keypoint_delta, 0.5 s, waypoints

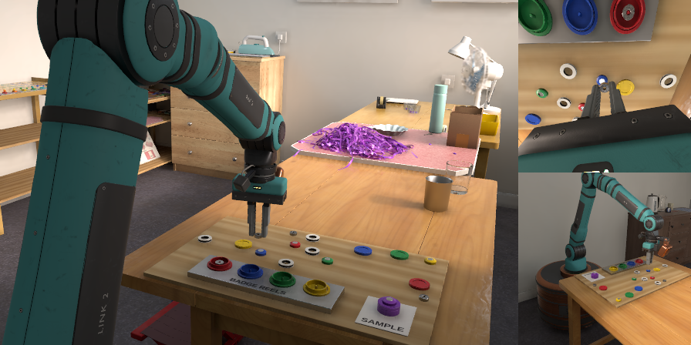R 11 441 1034, 0 100 0, -97 0 23, 17. Camera 508, 1 29 96, 100 -3 0

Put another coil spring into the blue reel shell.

R486500394494500500505500498
